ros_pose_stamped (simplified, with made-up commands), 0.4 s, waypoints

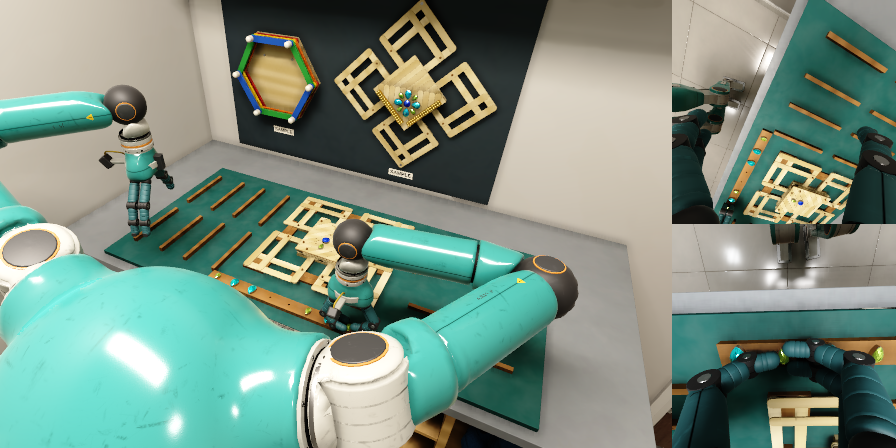R 362 -129 824, -1 -1 -100, 5 100 -1, 4, tips 0 -13 129, 12 7 130, -12 10 131. L 392 337 982, 1 0 -100, 94 33 1, 126, tips 0 88 138, 12 -86 139, -12 -87 139. Base. Camera -162 -289 1507, 75 28 -60, 36 -93 2
right_pose: {position: {x: 0.3618, y: -0.1291, z: 0.8244}, orientation: {x: -0.026, y: -1.000, z: 0.003, w: 0.005}}
right_gripper: {position: 0.0043}
right_thumb: {thumb_x: 0.0000, thumb_y: -0.0129, thumb_z: 0.1293}
right_index: {index_x: 0.0115, index_y: 0.0069, index_z: 0.1297}
right_middle: {middle_x: -0.0115, middle_y: 0.0100, middle_z: 0.1310}
left_pose: {position: {x: 0.3921, y: 0.3374, z: 0.9819}, orientation: {x: 0.577, y: 0.817, z: 0.005, w: 0.004}}
left_gripper: {position: 0.1261}
left_thumb: {thumb_x: 0.0000, thumb_y: 0.0880, thumb_z: 0.1379}
left_index: {index_x: 0.0115, index_y: -0.0864, index_z: 0.1390}
left_middle: {middle_x: -0.0115, middle_y: -0.0867, middle_z: 0.1388}
base: {forward: 0.0000, left: 0.0000, turn_left: 0.000}

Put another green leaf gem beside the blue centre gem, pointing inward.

right_pose: {position: {x: 0.3617, y: -0.1291, z: 0.8275}, orientation: {x: -0.026, y: -1.000, z: 0.003, w: 0.005}}
right_gripper: {position: 0.0002}
right_thumb: {thumb_x: 0.0000, thumb_y: -0.0108, thumb_z: 0.1282}
right_index: {index_x: 0.0115, index_y: 0.0077, index_z: 0.1296}
right_middle: {middle_x: -0.0115, middle_y: 0.0061, middle_z: 0.1292}
left_pose: {position: {x: 0.3921, y: 0.3375, z: 0.9822}, orientation: {x: 0.577, y: 0.817, z: 0.005, w: 0.004}}
left_thumb: {thumb_x: 0.0000, thumb_y: 0.0882, thumb_z: 0.1378}
left_index: {index_x: 0.0115, index_y: -0.0861, index_z: 0.1393}
left_middle: {middle_x: -0.0115, middle_y: -0.0865, middle_z: 0.1388}
base: {forward: -0.0001, left: 0.0001, turn_left: 0.000}
